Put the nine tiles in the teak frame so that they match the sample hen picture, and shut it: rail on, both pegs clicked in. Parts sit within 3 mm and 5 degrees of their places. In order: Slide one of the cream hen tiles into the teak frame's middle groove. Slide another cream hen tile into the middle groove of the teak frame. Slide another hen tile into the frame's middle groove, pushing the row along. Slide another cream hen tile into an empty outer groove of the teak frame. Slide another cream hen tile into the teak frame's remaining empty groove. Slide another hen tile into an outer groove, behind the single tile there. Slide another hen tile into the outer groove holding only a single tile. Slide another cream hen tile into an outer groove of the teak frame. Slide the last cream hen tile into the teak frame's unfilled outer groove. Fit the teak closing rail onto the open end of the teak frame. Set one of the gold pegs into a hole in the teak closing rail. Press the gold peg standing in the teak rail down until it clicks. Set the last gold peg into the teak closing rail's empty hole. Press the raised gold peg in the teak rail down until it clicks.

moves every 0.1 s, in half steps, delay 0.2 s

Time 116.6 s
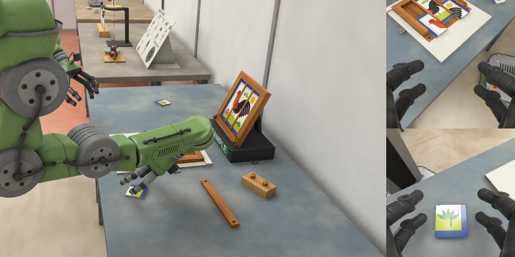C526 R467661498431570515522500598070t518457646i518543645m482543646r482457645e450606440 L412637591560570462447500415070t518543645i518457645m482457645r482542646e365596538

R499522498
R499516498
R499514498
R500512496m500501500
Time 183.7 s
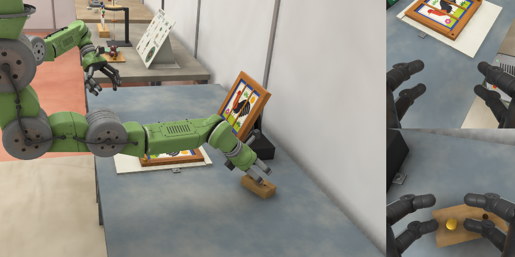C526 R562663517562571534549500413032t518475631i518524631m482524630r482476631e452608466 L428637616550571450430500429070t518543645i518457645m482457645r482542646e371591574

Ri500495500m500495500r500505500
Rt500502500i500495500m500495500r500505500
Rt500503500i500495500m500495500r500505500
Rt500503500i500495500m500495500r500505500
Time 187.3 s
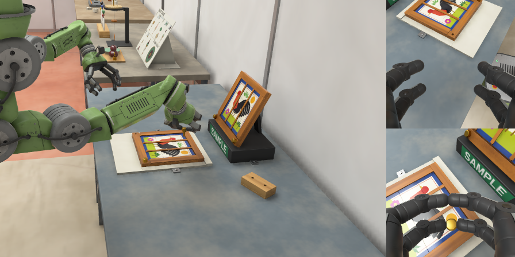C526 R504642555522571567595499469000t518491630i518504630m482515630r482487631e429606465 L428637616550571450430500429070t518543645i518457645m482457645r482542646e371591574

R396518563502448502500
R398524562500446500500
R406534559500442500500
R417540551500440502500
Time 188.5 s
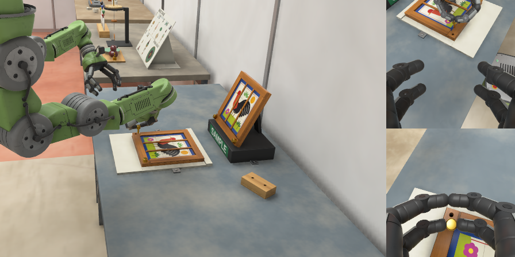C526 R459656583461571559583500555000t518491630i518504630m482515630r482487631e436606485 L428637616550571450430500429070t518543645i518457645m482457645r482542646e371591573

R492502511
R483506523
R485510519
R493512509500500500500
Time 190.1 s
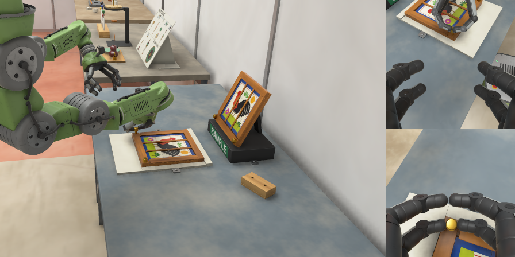C526 R456661587461571559583500555005t518487631i518509630m482516630r482485630e436606488 L428637616550571450430500429070t518543645i518457645m482457645r482542646e371591574

hold
Rm500501500
Rt500501499
Rt500501500
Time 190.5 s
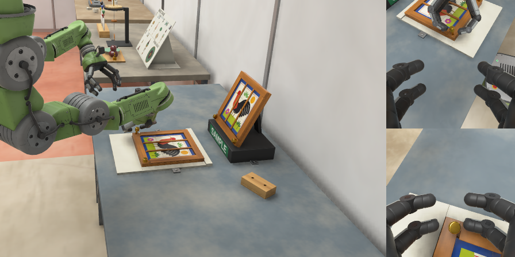C526 R456661587461571559583500555033t518475631i518524631m482524631r482476630e436607488 L428637616550571450430500429070t518543645i518457645m482457645r482542646e371591574

hold
Ri500499500
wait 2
R499482496
R502466498
R517470505
R530484514
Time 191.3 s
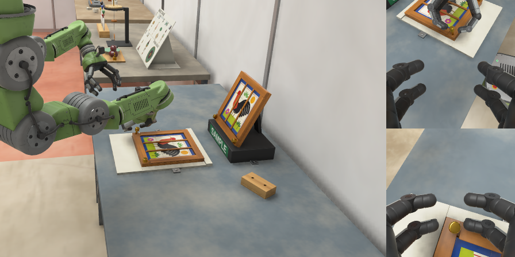C526 R456659587461571559583500555031t518476631i518524631m482524631r482476630e436606487 L428637616550571450430500429070t518543645i518457645m482457645r482542646e371591574

R528500514
R522510509
R510512502
R502508498
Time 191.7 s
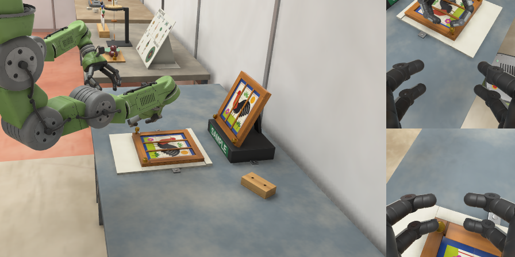C526 R462657590460571559583500556031t518476631i518524631m482524631r482476630e440603491 L428637616550571450430500428070t518543645i518457645m482457645r482542646e371592574

R495504497
R491504497
R491502497r500499501
R493502497
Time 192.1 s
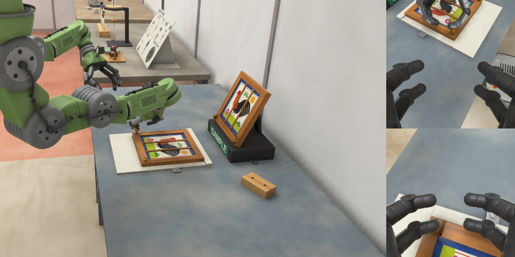C526 R462659590461571559583500556031t518476631i518524631m482524631r482477630e441603492 L428637616550571450430500429070t518543645i518457645m482457645r482542646e371591573

R493506497
R495512497r500498502
R497516494
R497516494
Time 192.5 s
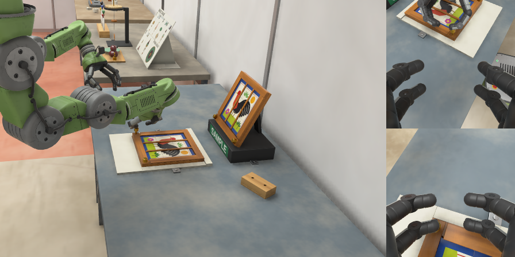C526 R461659590461571559583500555031t518476631i518524631m482524631r482477629e440603492 L428637616550571450430500429070t518543645i518457645m482457645r482542646e371591574

R497514494
R497520492
R497522492r500497503
R499522492r500496504
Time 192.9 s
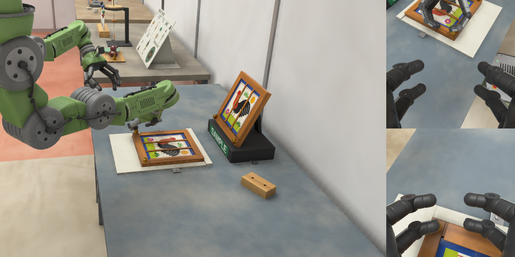C526 R461660590461571559583500555031t518476631i518524631m482524631r482477629e440604492 L428637616550571450430500429070t518543645i518457645m482457645r482542646e371591574

R499522494
R497524494r500495505
hold
R497514494r500494505
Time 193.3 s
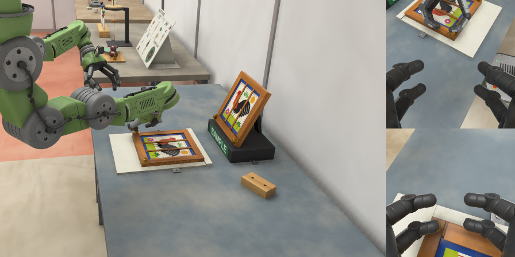C526 R461661590461571559583500555031t518476631i518524631m482524631r482477629e440604492 L428637616550571450430500429070t518543645i518457645m482457645r482542646e371592574

hold
Rr500494505
R497512494
R497500496r500493506
R496488499
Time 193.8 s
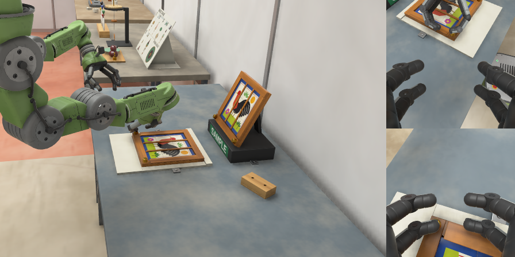C526 R461662590461571559583500555031t518476631i518524631m482524631r482477629e440605492 L428637616550571450430500429070t518543645i518457645m482457645r482542646e371592574

R485484492r500493505
R475488484r500497501
R475500480r500503497
R481510485r500505496
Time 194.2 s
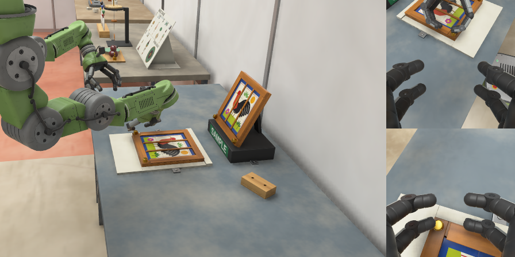C526 R459660589461571559583500555031t518476631i518524631m482524631r482471635e439604491 L428637616550571450430500429070t518543645i518457645m482457645r482542646e371592574

R491520491
R497522496
R500514498r500501499
hold
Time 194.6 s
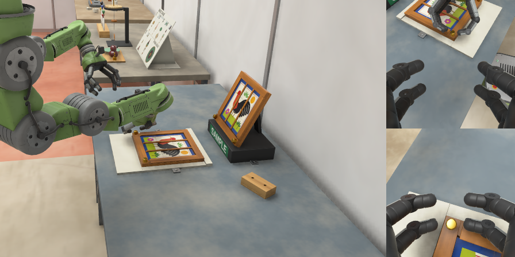C526 R456662587461571559583500555031t518476631i518524631m482524631r482475631e436607488 L428637616550571450430500429070t518543645i518457645m482457645r482542646e371591574

hold
hold
hold
Rt500502500i500497500m500497500r500503500
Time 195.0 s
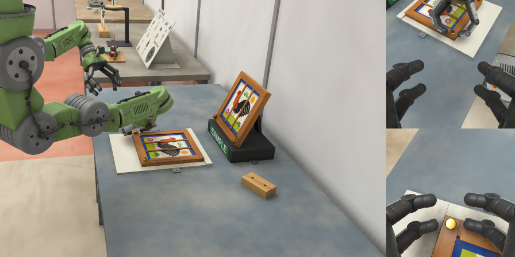C526 R456664587461571559583500555031t518476631i518524631m482524631r482476631e436607488 L428637616550571450430500429070t518543645i518457645m482457645r482542646e371591574

Rt500505500i500495500m500495500r500505500
Ri500495500m500495500r500505500
Ri500495500m500495500r500505500
Rt500502500i500495500m500495500r500505500
Rt500503500i500495500m500495500r500505500
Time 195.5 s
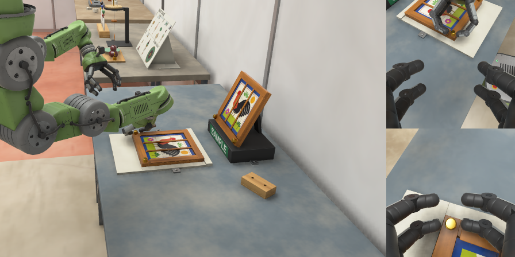C526 R456664587461571559583500555023t518480631i518520631m482520631r482480631e436607488 L428637616550571450430500429070t518543645i518457645m482457645r482542646e371591574

Rt500503500i500495500m500495500r500505500
Rt500504500i500495500m500495500r500505500
Rt500504500i500495500m500500499r500501500
Rt500504500i500495500m500501500r500500499
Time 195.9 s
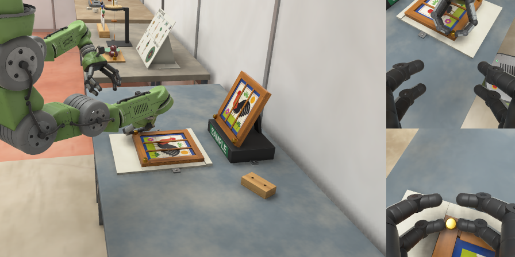C526 R456664587461571559583500555014t518484631i518514631m482515631r482485631e436607488 L428637616550571450430500429070t518543645i518457645m482457645r482542646e371591574

Rt500504500i500495500
Rt500504500i500495500
Rt500504499i500496500
Rt500504499
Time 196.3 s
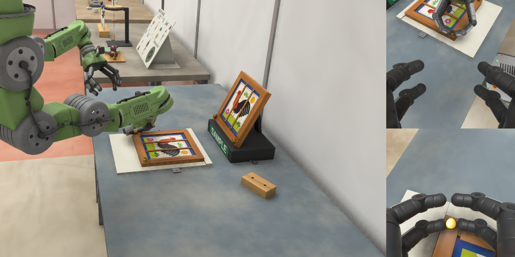C526 R456664587461571559583500555005t518488631i518509631m482515631r482486631e436607488 L428637616550571450430500429070t518543645i518457645m482457645r482542646e371591574

Rt500504500
Rt500504499
Rt500500499i500496498m500497499r500502499
Rt500500498i500495497m500496498r500503499
Rt500501498m500495498r500504499
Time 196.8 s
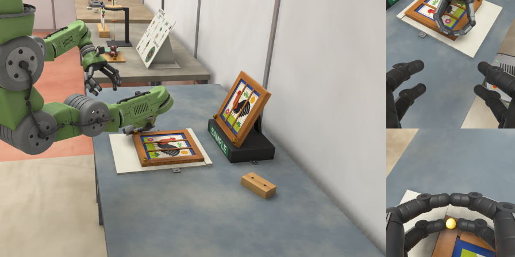C526 R456664587461571559583500555000t518492631i518505631m482514631r482486630e436607488 L428637616550571450430500429070t518543645i518457645m482457645r482542646e371591574

R500494498i500496498
R500488498i500496498
R500482498
R499478496
R499472496m500498499
R503468491
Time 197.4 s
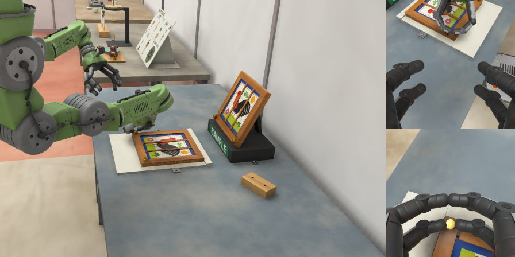C526 R456662587461571559583500555000t518492631i518504631m482513630r482487631e436607488 L428637616550571450430500429070t518543645i518457645m482457645r482542646e371591574

R509476482i500497498
R514486476t500504500i500501500m500497501r500504501
R509494480
Rt500503500m500496501r500504501
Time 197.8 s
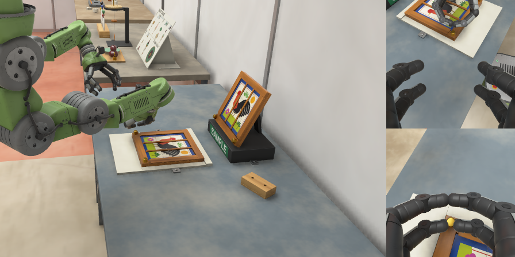C526 R457657585461571559583500555000t518492631i518504631m482511629r482489630e436605486 L428637616550571450430500429070t518543645i518457645m482457645r482542646e371591574

Rm500496500r500504500
Rt500501498i500497498m500498499r500502499
Rt500502498i500496497m500498498r500502498
R500498498t500497499i500501499m500503499r500498499
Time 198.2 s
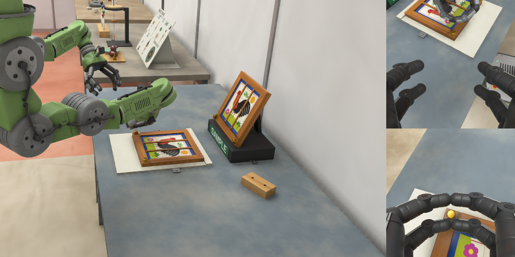C526 R459656583461571559583500555000t518494631i518507631m482507631r482493631e436605485 L428637616550571450430500429070t518543645i518457645m482457645r482542646e371591574

Rt500488500i500511500m500511500r500489500
Rt500483500i500517500m500516501r500484501
Ri500516500r500486501
Ri500509500m500508500
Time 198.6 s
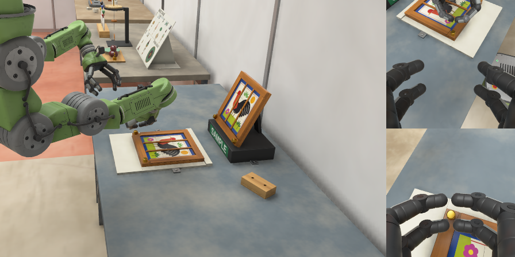C526 R459656583461571559583500555010t518486631i518512631m482513630r482488630e436605485 L428637616550571450430500429070t518543645i518457645m482457645r482542646e371591574

hold
hold
hold
hold
hold
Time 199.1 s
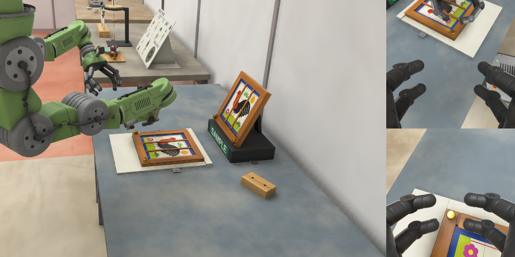C526 R459656583461571559583500555032t518476631i518524631m482524630r482477631e436605485 L428637616550571450430500429070t518543645i518457645m482457645r482542646e371591574

hold
R506502515
R511506533
R511512533
R508518523
R504518510
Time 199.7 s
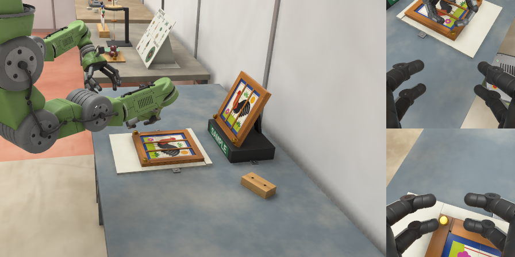C526 R460657588460571559583500556032t518476631i518524631m482524630r482477631e438604489 L428637616550571451430500428070t518543645i518457645m482457645r482542646e371591574

R500516498
R499512492
R499510494
R499512494r500499500
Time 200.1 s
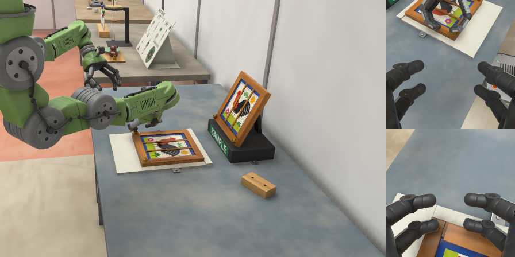C526 R461661590460571559583500556032t518476631i518524631m482524630r482477631e440604492 L428637616550571450430500429070t518543645i518457645m482457645r482542646e371591573

R499514494r500499500
R499516494
R499516492
R501516492r500498502
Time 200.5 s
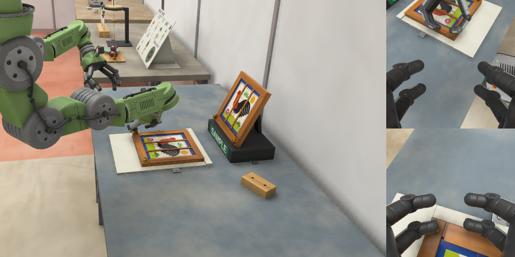C526 R461662590461571559583500555032t518476631i518524631m482524630r482477629e440605492 L428637616551571450430500428070t518543645i518457645m482457645r482542646e371591574

Rr500498503
Rr500498504
hold
R499514492r500498504
R499502494r500498504
R499490496
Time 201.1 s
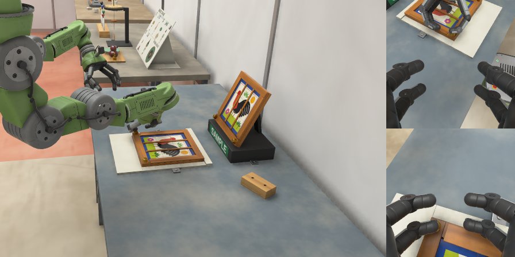C526 R461662590461571559584500555032t518476631i518524631m482524630r482476629e440605492 L428637616550571450430500429070t518543645i518457645m482457645r482542646e371592574

R488486490r500497503
R475486484
R473498482r500501499
R479510485r500501498
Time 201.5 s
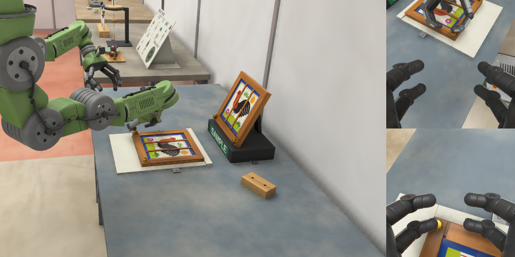C526 R460661589461571559583500555032t518476631i518524631m482524630r482475633e439604491 L428637616550571450430500429070t518543645i518457645m482457645r482542646e371592574

R491520491r500501498
R499520496
R502514498
hold
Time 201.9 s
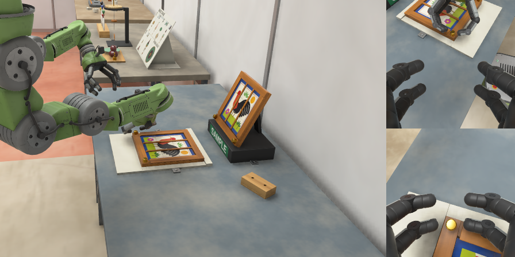C526 R456663587461571559583500555032t518476631i518524631m482524630r482476631e436607488 L428637616550571450430500429070t518543645i518457645m482457645r482542646e371591574

hold
hold
hold
hold
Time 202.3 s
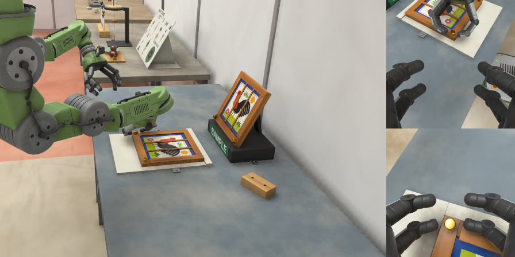C526 R456664587461571559583500555032t518476631i518524631m482524630r482476631e436607488 L428637616550571450430500429070t518543645i518457645m482457645r482542646e371591574

Rt500505500i500495500m500495500r500505500
hold
Ri500495500m500495500r500505500
Rt500502500i500495500m500495500r500505500
Rt500502500i500495500m500495500r500505500
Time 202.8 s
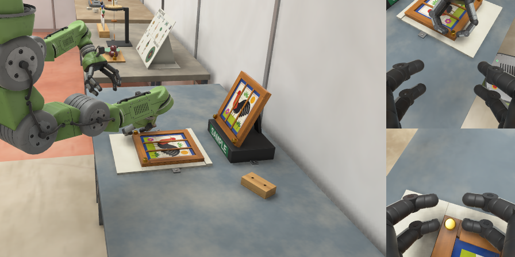C526 R456664587461571559583500555027t518479631i518522631m482522630r482478631e436607488 L428637616550571450430500429070t518543645i518457645m482457645r482542646e371591574

Rt500503500i500495500m500495500r500505500
Rt500503500i500495500m500495500r500505500
Rt500504500i500495500m500495500r500501500
Rt500504500i500495500m500501500
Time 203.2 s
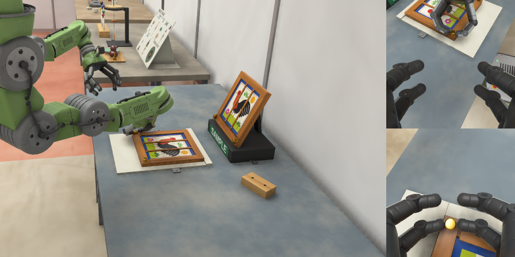C526 R456664587461571559583500555017t518482631i518515631m482515630r482484631e436607488 L428637616550571450430500429070t518543645i518457645m482457645r482542646e371591574

Rt500504500i500495500m500501500r500500499
Rt500504500i500495500
Rt500504500i500495500
Rt500504500
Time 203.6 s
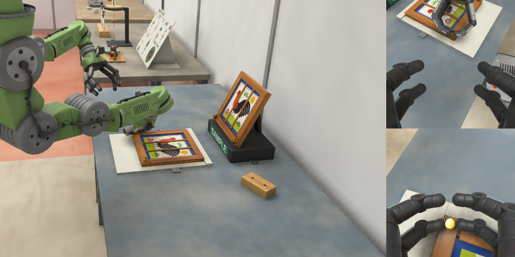C526 R456664587461571559583500555006t518487631i518509631m482514631r482484631e436607488 L428637616550571450430500429070t518543645i518457645m482457645r482542646e371591574

Rt500504500
Rt500504500
Rt500502499
Rt500501498i500496497m500496498r500504498
